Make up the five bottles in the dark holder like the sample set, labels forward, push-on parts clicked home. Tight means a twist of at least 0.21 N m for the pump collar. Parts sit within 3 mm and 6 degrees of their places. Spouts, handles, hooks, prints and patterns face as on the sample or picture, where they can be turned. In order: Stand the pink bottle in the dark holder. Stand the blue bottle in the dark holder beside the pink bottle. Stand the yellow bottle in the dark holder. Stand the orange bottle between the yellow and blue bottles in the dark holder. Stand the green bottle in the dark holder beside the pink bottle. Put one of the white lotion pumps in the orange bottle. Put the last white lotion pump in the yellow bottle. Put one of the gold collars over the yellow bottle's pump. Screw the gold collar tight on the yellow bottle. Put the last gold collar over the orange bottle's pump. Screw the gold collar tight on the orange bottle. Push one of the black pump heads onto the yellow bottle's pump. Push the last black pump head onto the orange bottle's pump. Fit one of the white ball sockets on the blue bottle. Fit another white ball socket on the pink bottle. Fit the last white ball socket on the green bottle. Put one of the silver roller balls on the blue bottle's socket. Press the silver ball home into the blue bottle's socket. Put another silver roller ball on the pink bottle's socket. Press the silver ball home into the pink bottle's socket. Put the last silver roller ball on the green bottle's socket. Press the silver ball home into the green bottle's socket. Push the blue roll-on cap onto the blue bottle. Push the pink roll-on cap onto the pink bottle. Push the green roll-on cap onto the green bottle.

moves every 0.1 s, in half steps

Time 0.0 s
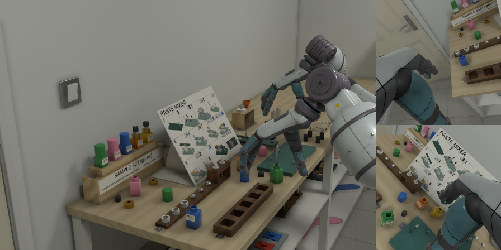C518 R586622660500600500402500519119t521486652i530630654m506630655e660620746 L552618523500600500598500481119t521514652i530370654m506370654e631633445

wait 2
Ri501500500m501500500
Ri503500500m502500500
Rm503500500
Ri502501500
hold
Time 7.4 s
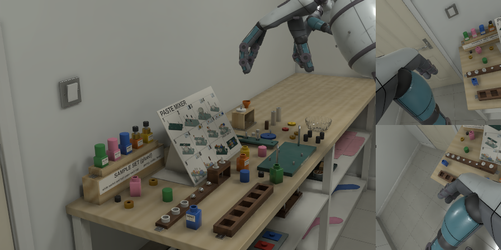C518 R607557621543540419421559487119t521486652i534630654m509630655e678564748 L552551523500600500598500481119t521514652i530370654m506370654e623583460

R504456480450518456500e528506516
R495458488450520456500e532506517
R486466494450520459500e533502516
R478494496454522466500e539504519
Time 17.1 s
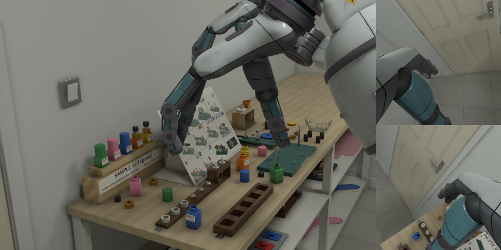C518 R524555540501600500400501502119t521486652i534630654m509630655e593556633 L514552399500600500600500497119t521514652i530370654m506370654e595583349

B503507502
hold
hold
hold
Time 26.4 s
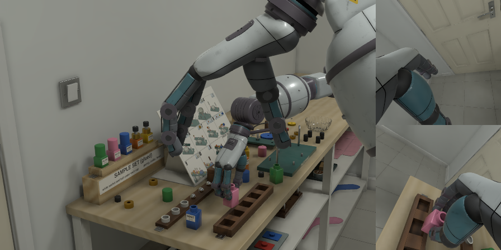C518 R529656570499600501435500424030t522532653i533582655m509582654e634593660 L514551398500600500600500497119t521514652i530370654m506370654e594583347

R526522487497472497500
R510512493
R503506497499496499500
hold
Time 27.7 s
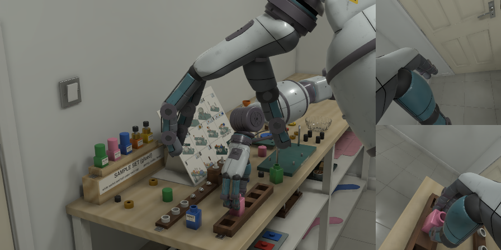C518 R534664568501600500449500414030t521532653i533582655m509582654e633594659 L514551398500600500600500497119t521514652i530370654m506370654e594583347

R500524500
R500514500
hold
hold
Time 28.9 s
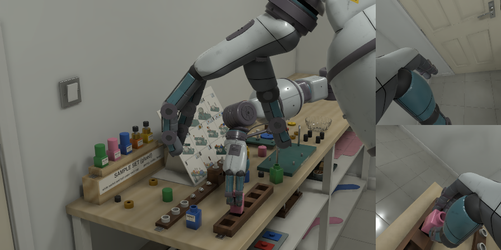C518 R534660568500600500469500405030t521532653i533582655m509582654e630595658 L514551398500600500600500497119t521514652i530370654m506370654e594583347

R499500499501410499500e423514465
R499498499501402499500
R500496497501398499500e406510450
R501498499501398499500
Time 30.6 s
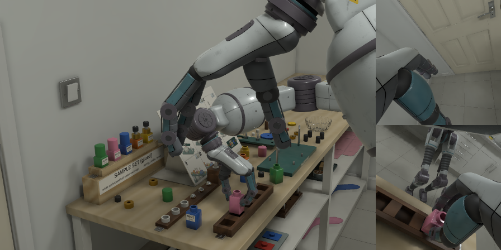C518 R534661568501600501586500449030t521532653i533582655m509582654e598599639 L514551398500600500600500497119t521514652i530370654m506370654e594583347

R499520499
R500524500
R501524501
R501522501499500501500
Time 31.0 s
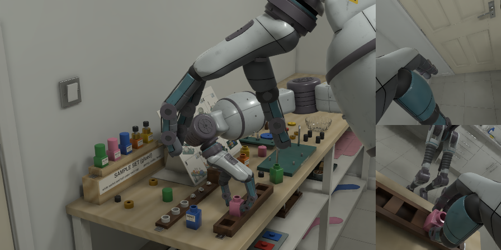C518 R534666568501600501586500449030t521532653i533582655m509582654e598601639 L514551398500600500600500497119t521514652i530370654m506370654e594583347

R500514500
R500506500
hold
hold
Rt501518496i499492498m499492497
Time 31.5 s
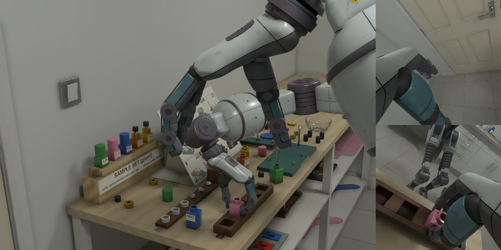C518 R534667568500600500586500449030t521532653i533582655m509582654e598601639 L514551398500600500600500497119t521514652i530370654m506370654e594583347

Rt500501500i500499500m500499500
Rt500499500i500501500m500501500
R500502500
Rt500500499i500501500m500501500
Ri500501500m500501500
Rt500496500i500505500m500505500
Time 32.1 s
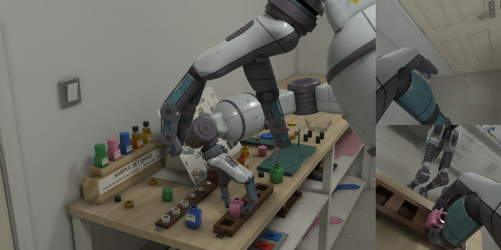C518 R534667568500600500586500449035t521529653i533585655m509585655e598601639 L514551398500600500600500497119t521514652i530370654m506370654e594583347

Rt500494501i500507500m500507500
Ri500505500m500505500
Rt500498500
hold
Rt500501500
R499488499
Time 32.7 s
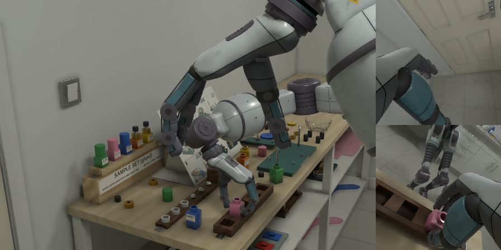C518 R534667568500600500586500449046t521525653i533591655m509591655e598601639 L514551398500600500600500497119t521514652i530370654m506370654e594583347

R499468499500502500500e499484501
R489446497500514500500e501474504
R476430495500534500500e504472507
R459430491500556500500t500498500i500502500m500502500e509478510
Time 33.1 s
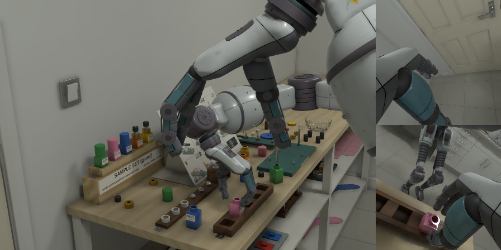C518 R531657567500600500580500440045t521525653i533591655m509591655e598597640 L514551398500600500600500497119t521514652i530370654m506370654e594582347

R444448489500576500500e515484514
R433470485500590500500e520486517
R429490484499596501500e520492517
R430502482499596501500e525498518
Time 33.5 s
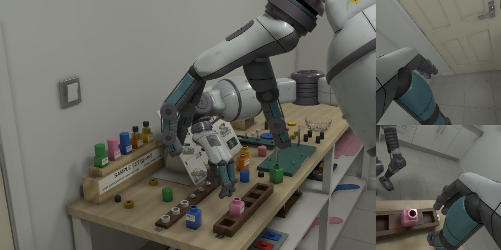C518 R519650564501600501533501406049t521523653i533593655m509593655e601594642 L514551398500600500600500497119t521514652i530370654m506370654e594583347

R430508482497596503500e525498518
R434512484498592504500e523496517
R438514485498584504500e516494512
R450518486498568504500e510494508
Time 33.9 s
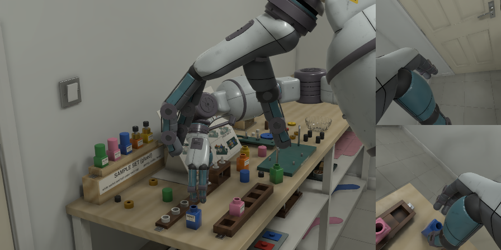C518 R507652561502600501477501403049t521523653i533593655m509593655e604593645 L514551398500600500600500497119t521514652i530370654m506370654e594582347

R465522491500546503500
R482520495500526503500
hold
hold
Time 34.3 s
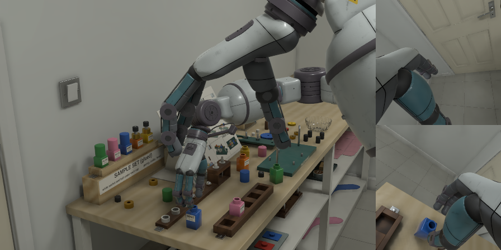C518 R500655559501600500449501414049t521523653i533593655m509593655e604593645 L514551398500600500600500497119t521514652i530370654m506370654e594583347

hold
hold
R500514500
R501528501
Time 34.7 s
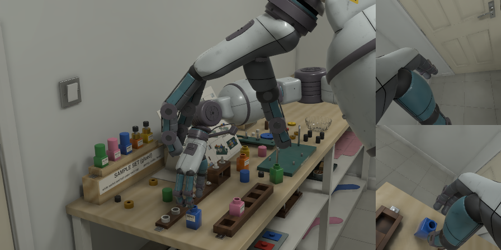C518 R500656559500600500449500414049t521523653i533593655m509593655e605593645 L514551398500600500600500497119t521514652i530370654m506370654e594583347

R501544501
R501548501
R500542500
R500532500t500503500i500497500m500498500
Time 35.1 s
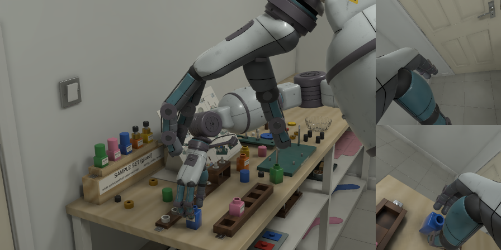C518 R501665560501600500449500414049t521523653i533593655m509593655e605597645 L514551398500600500600500497119t521514652i530370654m506370654e594583347

R500520500t500506500i500494500m500494500e499502499
R500516500t500509500i500491500m500491500e500498500
Rt500511500i500490500m500490500
Rt500506500i500494500m500494500
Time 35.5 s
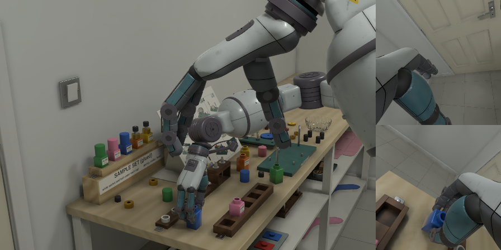C518 R501668560500600500449500414033t521531654i534584655m509585655e604598644 L514551398500600500600500497119t521514652i530370654m506370654e594583347

Rt501505499i500497499m500497499
Rt502518495i499491497m499492496
Rt503531490i498485495m499486494
Rt503534488i498483495m499484494
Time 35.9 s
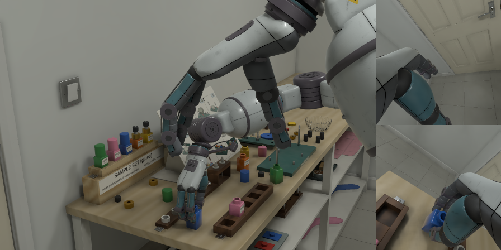C518 R501668560500600500449500414030t521533653i534583655m509583654e604598644 L514551398500600500600500497119t521514652i530370654m506370654e594583347

Rt503535488i498481495m499483494
hold
Rt504534488m499482493
hold
R500498500
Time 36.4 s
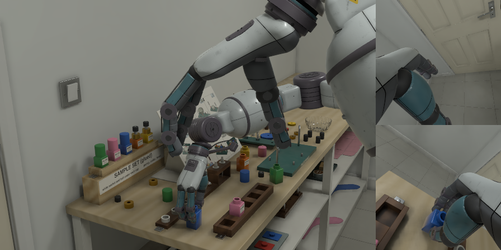C518 R501668560500600500449500414030t521533653i534583655m509583655e604598644 L514551398500600500600500497119t521514652i530370654m506370654e594583347

R503484500500498500500
R507466502500492500500
R521452511500478500500
R537446520500460500500
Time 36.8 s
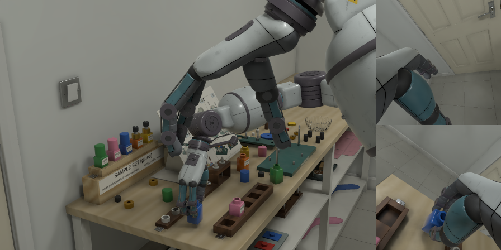C518 R502663560500600500455500410030t521533653i534583655m509583655e605596645 L514551398500600500600500497119t521514652i530370654m506370654e594583347

R552446531500444500500
R561450534500434500500e510486508
R565454536499430499500
R565456536500428497500
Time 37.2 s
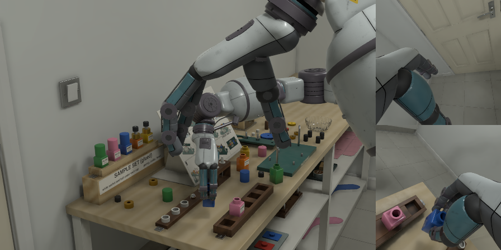C518 R514652567499600500497500400030t521533653i534583655m509583655e608594648 L514551398500600500600500497119t521514652i530370654m506370654e594583347

R568462536502426496500
R568464536503424497500e494490497
R569470538502424496500e496484498
R570482536502424496500e496488498
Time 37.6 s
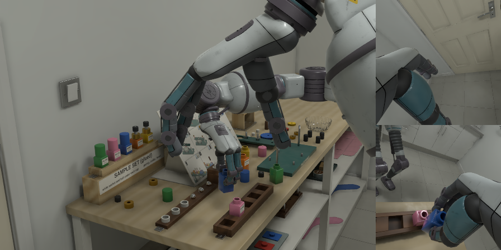C518 R528645574499600500547500412030t521533653i534583655m509583655e609592648 L514551398500600500600500497119t521514652i530370654m506370654e594583347

R569506535503424497500e500500500
R563528534503430497500e504508502
R548554527502446496500e503516500
R532570517502466496500e497520497
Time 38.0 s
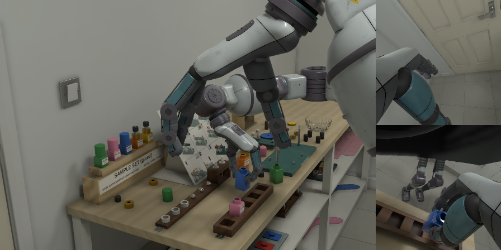C518 R540649581499600499582500443030t521533653i534583655m509583655e610593649 L514551398500600500600500497119t521514652i530370654m506370654e594582347

R515566508503482497500
R506548503
R500522500
R501508499500500500500
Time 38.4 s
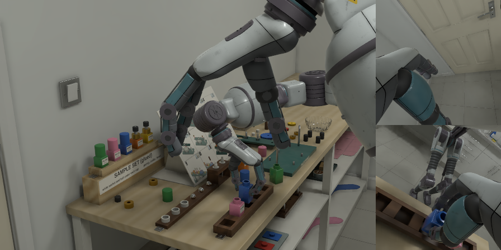C518 R542659582501600501586500449030t521533653i534583655m509583655e610597648 L514551398500600500600500497119t521514652i530370654m506370654e594583347

hold
hold
R500502500501500499500
R500504500504502499500
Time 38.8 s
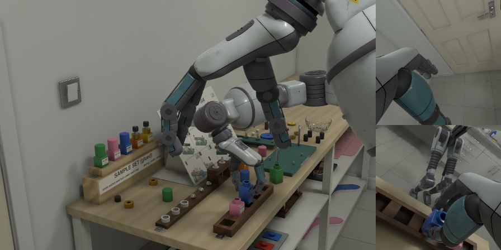C518 R542659582501600501586500449030t521533653i534583655m509583655e610597648 L514551398500600500600500497119t521514652i530370654m506370654e594583347

R500512500
R500518500
R500522500
R500522500
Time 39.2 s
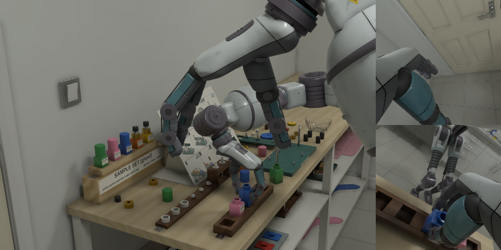C518 R542662582501600502586500449030t521533653i534583655m509583655e609598648 L514551398500600500600500497119t521514652i530370654m506370654e594583347

R500522500
R500522500
R500516500
hold
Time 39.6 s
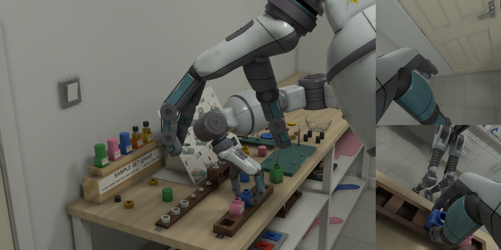C518 R542667582501600502586500449030t521533653i534583655m509583654e609600647 L514551398500600500600500497119t521514652i530370654m506370654e594583347

hold
Rt503527492i498485496m500487496
Rt501509498i499495499m500496499
Rt500499500i500501500m499500500
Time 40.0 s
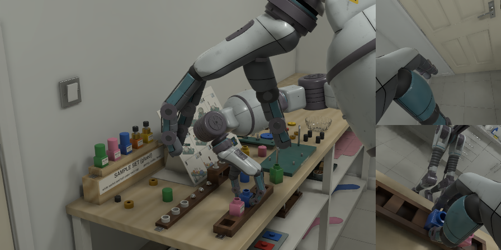C518 R542667582501600502586500449031t521531653i534583655m509583655e609600647 L514551398500600500600500497119t521514652i530370654m506370654e594583347

Rm499501500
Ri500501500
Rt500500499i500501500m500501500
Rt500498500i500503500m500503500
Rt500494500i500507500m501507500
Rt500494500i500506499m501507499
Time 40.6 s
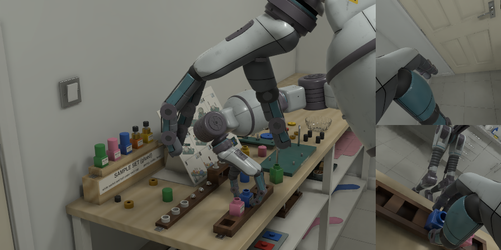C518 R542667582501600502586500449043t521527653i534589655m509590655e609600647 L514551398500600500600500497119t521514652i530370654m506370654e594583347

Rt500497500m500503500
hold
Rm500499500
R500496500i499500500
R500480500
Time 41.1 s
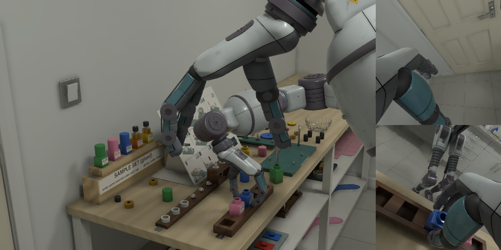C518 R542667582501600502586500449046t521525653i534591654m509591655e609600647 L514551398500600500600500497119t521514652i530370654m506370654e594583347

R501460504500506500500i500499500e505480506
R502440517499522501500e525472518
R503430533499540501500t500498500i500502500m500502500e545470529
R506438551497560500500e567476539
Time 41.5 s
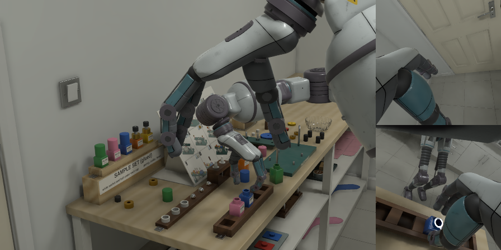C518 R542654586501600502574501433047t521524653i534592654m509592654e614595651 L514551398500600500600500497119t521514652i530370654m506370654e594583347

R507454564497576500500e590480546
R508474571499586501500e605482548
R508486574499588501500e612484544
R508496574499590501500e613484538
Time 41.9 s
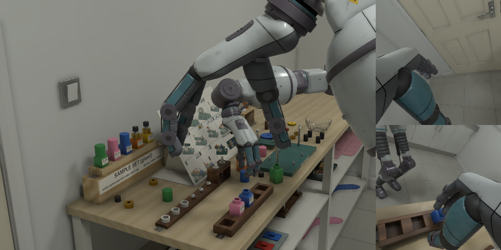C518 R544649601502600501524501403049t521523653i533593654m509593655e634591660 L514551398500600500600500497119t521514652i530370654m506370654e594583347

R508498574499590501500
R508502574499590501500
R508502574499590501500
R508504574500590503500
